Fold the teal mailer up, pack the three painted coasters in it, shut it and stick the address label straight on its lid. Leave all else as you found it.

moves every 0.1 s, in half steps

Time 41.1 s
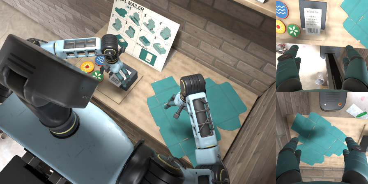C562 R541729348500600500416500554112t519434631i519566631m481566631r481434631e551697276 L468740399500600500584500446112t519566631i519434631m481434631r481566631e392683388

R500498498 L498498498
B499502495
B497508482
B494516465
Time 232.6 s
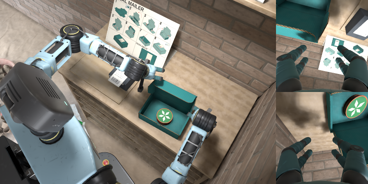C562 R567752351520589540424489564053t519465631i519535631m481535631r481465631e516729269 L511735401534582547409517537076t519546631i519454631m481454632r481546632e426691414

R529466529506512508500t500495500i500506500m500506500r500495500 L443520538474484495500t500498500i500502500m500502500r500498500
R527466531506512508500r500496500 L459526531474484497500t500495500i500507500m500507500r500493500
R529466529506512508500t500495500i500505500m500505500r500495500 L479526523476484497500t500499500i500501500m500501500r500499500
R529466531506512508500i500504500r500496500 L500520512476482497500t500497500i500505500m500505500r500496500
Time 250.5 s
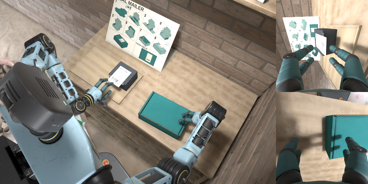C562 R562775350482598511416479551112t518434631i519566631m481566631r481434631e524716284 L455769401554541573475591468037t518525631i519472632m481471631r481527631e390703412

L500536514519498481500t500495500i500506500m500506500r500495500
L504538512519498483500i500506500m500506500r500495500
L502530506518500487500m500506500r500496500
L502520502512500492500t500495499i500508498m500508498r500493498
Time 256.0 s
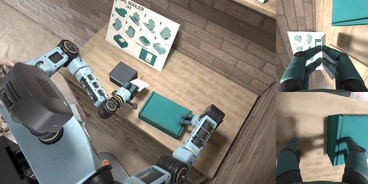C562 R562782350482598511417478551112t518434631i519566631m481566631r481434631e523715286 L491761393549547574473588462000t518504630i519494630m481495630r481505630e416710409

L595498419498498500500e604538439
L595498419498498500500e600532431
L595498419500498500500e596526425
Rm500495502 L595500419500498500500e591520419
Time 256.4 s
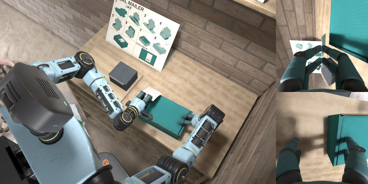C562 R562782350482598511417478551112t518434631i519566631m481566631r481434631e523716286 L508761379548547574474588461000t518504630i519494630m481495630r481505630e433716398

Ri500499500 L595498419500498498500e587514413
L595498419498498498500e583508407
L596498421498498498500e577502402
L590498425e569496402
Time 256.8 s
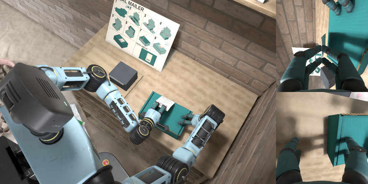C562 R562782350482598511417478551112t518434631i519566631m481567631r481434631e523716286 L524761366546547576475588460000t518504630i519494630m481495630r481505630e447718382

L564498446500500500500
hold
Rm500494502
hold
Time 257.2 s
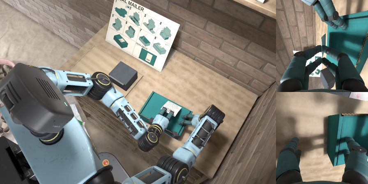C562 R562782350481598511417478551112t518434631i519566631m481567631r481434631e523715286 L530761360546547576475588460000t518504630i519494630m481495630r481505630e453717372

hold
L498500500
L498508500
L498520500
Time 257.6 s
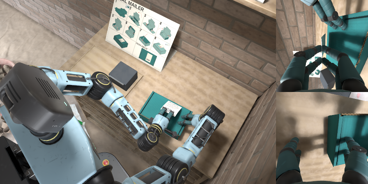C562 R562782350481598511417478551112t518434631i519566631m481566631r481434631e523715286 L530761360546547575475588460000t518504630i519494630m481495630r481505630e453717372

L496530500
Rm500493503 L496536498500498500500
L494538494
L492538490
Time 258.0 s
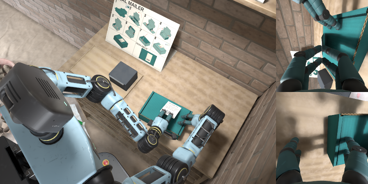C562 R562782350481598511417478551112t518434631i519566631m481566631r481434631e523715286 L530767360545547576476588460000t518504630i519494630m481495630r481505630e453719370

L490536486498500500500
L489534484494500502500
L490534486488500504500
L490530490484500509500
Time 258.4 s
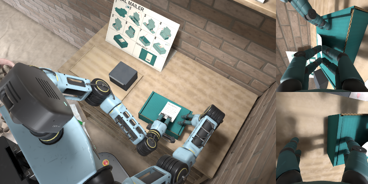C562 R562782350481598512417478551112t518434631i519566631m481566631r481434631e523715286 L528773358544550574474587457000t518504630i519494630m481495630r481505630e452721367

L492526492478500513500
L496518498471500517500
L500510502463500521500e497492530
Ri500498501 L500506504459500523500e499490534
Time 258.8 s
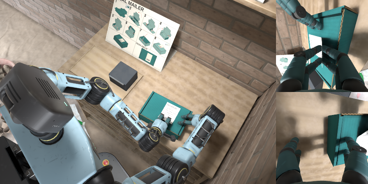C562 R562782350481598512417478551112t518434631i519566631m481566631r481434631e523715286 L528777357538566564466575443000t518504630i519494630m481495630r481505630e450722369

L500504504459502525500
Rm500492502 L500506506457500525500
L502508506457500525500
L502510508457500525500
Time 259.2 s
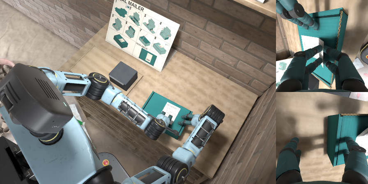C562 R562782350482598512417478551112t518434631i519565631m481565631r481434631e523716286 L528777357528584547456554428000t518505631i519495630m481495630r481506630e450720374

L502512508457500525500
L502512508457500525500
L502516508455500525500i500532476m500533475
Rm500494503 L500520508455500525500
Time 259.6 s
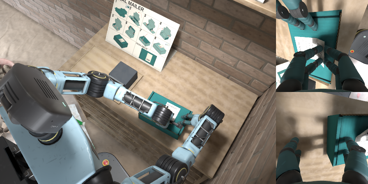C562 R562782350482598512417478551112t518434631i519565632m481565631r481434631e523715286 L528776358515595526451530418000t518506631i519495629m481495629r481507631e451718375

Ri500500499m500495502 L500524506455500525500
L498530504455500527500
Rm500495502 L498532502461500523500
Ri500501500 L496534498473500517500
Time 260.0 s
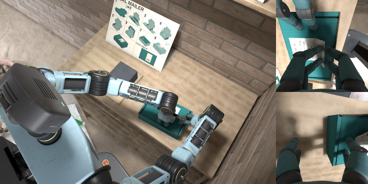C562 R562782350482598512417479551112t518434631i519565631m481564632r481434631e523715287 L529776359504600506449507414000t518506631i519495629m481495628r481507631e454716375

Rm500496502 L494536496482500511500
hold
Rm500497501
hold
Lt500480488i500526484m500526484r500473482
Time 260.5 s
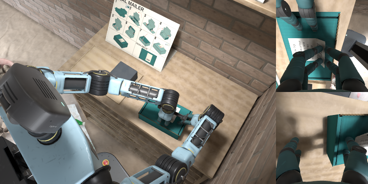C562 R562782350482598512417478551112t518434631i519566631m481565632r481434631e523715287 L529776359502600503448504414000t518506631i519495628m481495628r481507631e454715375

Rm500497501 L492536492t500493497i500509496m500509496r500490495
L492534492490500506500t500501500i500499500m500499500r500501500
Rm500497501 L494532494488500508500t500502500i500496501m500496501r500502500
Rm500497501 L496524496t500497498i500497502m500497502r500497498
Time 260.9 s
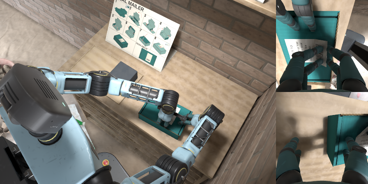C562 R562782350482598512417478551112t518434631i519566631m481566631r481434631e523716286 L529778359501600501448501414003t518515634i519496626m481496625r481516634e454716374

L496516496490500506500t500496497i500495503m500494503r500496497
Lt500500497i500488505m500488505r500499497
L496512496492500504500t500502496i500482506m500481506r500501496
L496510496494500504500i500478508m500477508
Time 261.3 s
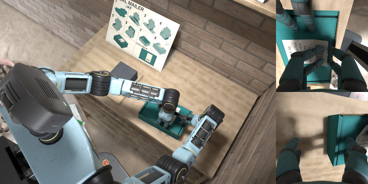C562 R562782350482598511417478551112t518434631i519566631m481566631r481434631e523716286 L529778359499600497449497414006t518517632i519495624m481496624r481518632e455715374

Lt500505497i500471508m500470508r500504497
L494508496496500504500t500507498i500469506m500470505r500507498
L494506496t501509499i500474503m500481502r500508499
Lt501514501i500480502m500479502r500513501
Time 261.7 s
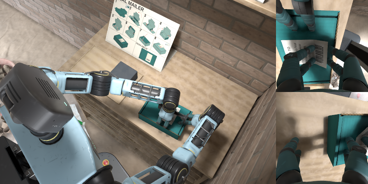C562 R562782350482598511417478551112t518434631i519566631m481566631r481434631e523716286 L529778359498600496449495414028t518518628i519474630m481474630r481517628e455715374

Lt501515502i500483501m500482501r500515501
Lt500507502i500483500m500481500r500518502
L498508502498500502500t499501502r500506502
Lt499501501i500493500m500493500r500502502
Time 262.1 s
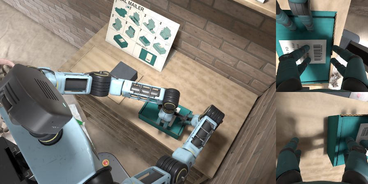C562 R562782350482598511417479551112t518434631i519566631m481566631r481434631e523716286 L528778357498600496449495414055t519531631i519461631m481461631r481532630e455715374

L498508504496500502500t500497500i500508500m500508500r500493500
Lt500494499i500514499m500514499r500489498
L496506502t500496499i500512499m500512499r500493499
Rm500495502 L494506500496500504500t500504500i500504500m500504500r500505500
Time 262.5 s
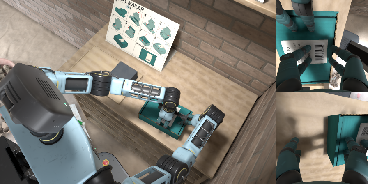C562 R562782350482598511417478551112t518434631i519566631m481566631r481434631e523716286 L529778358498600495449494414043t519527630i519468630m481466630r481524630e455715374

Lt500510501i500495501m500497501r500512502
Lt500508501i500495501m500497501r500511501
Lt500508501i500489501m500492501r500511501
Lm500492501r500506500
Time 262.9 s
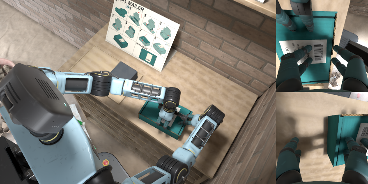C562 R562782350482598511417478551112t518434631i519566631m481566631r481434631e523716286 L529778358497600494448493415053t519536631i519468631m481466631r481535631e455714373

L496504504498500502500t500506500i500485500m500487501r500507500
Ri500499501 Li500485500m500487501
L498506504t500506500i500483499m500484500r500506500
Lt500504500i500487499m500484499
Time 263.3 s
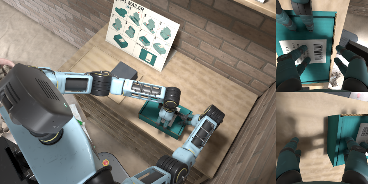C562 R562782350482598511417478551112t518434631i519566631m481566631r481434631e523716286 L529778358496600493448492415072t519542631i519454631m481460632r481542631e455714373

L498506502498500502500m500484499
Li500501500r500502500
Li500507501m500488499
Ri500498500m500494502 Li500508501
